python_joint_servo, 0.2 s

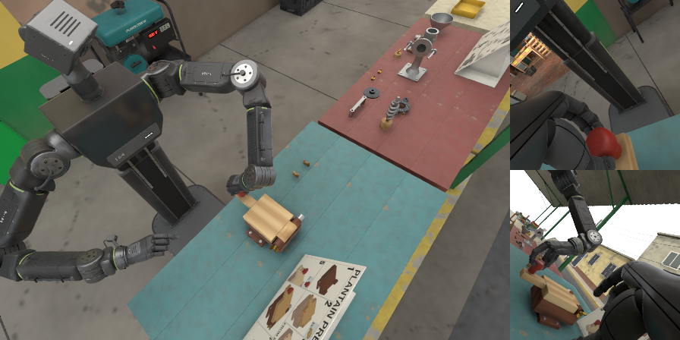R joints 7 65 -25 124 120 -24 -61, 430 -136 174, 31 59 -74, 35 66 67, 37, tips 13 5 105, 13 73 106, 5 37 62, -8 34 56, -18 33 50. L joints 101 31 -125 86 137 -80 -124, 445 151 116, 0 -1 -100, 94 34 0, 28, tips 13 -18 104, 19 -59 105, 5 -58 105, -8 -36 47, -18 -35 43. Torso joints 779. Base. Camera 833 -84 923, -42 35 -84, 74 67 -9
right.servo_j([0.122, 1.130, -0.436, 2.169, 2.087, -0.418, -1.072])
right.gripper.move(0.037)
right.move_thumb(0.013, 0.005, 0.105)
right.move_index(0.013, 0.073, 0.106)
right.move_middle(0.005, 0.037, 0.062)
right.move_ring(-0.008, 0.034, 0.056)
right.move_little(-0.018, 0.033, 0.050)
left.servo_j([1.756, 0.548, -2.173, 1.498, 2.396, -1.389, -2.159])
left.gripper.move(0.028)
left.move_thumb(0.013, -0.018, 0.104)
left.move_index(0.019, -0.059, 0.105)
left.move_middle(0.005, -0.058, 0.105)
left.move_ring(-0.008, -0.036, 0.047)
left.move_little(-0.018, -0.035, 0.043)
torso.move(0.779)
base.move(0.000, 0.000, 0.000)

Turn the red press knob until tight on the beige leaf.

right.servo_j([0.126, 1.132, -0.438, 2.172, 2.084, -0.415, -1.067])
right.move_thumb(0.013, 0.006, 0.105)
right.move_index(0.013, 0.073, 0.105)
left.servo_j([1.830, 0.443, -2.307, 1.469, 2.456, -1.414, -2.341])
left.gripper.move(0.013)
left.move_thumb(0.013, -0.038, 0.099)
left.move_index(0.019, -0.051, 0.103)
left.move_middle(0.005, -0.052, 0.102)
left.move_ring(-0.009, -0.037, 0.047)
